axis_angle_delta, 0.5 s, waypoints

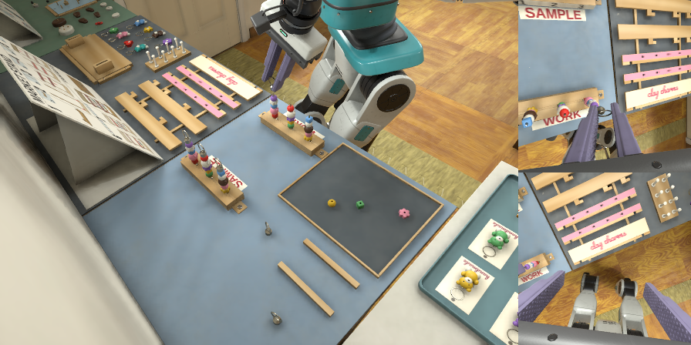R 367 69 262, 0 0 -100, 0 -100 0, 128. L 319 294 128, 22 -34 -92, 51 -76 40, 21. Base. Camera 423 913 565, -5 -64 -77, -98 18 -8

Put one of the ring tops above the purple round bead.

right position: 0.0 0.0 0.0
left position: -0.1 0.0 -1.6; rotation: 0.82 -0.08 -0.56 0.8; gripper: 1.6
base: 0.1 0.0 0.0
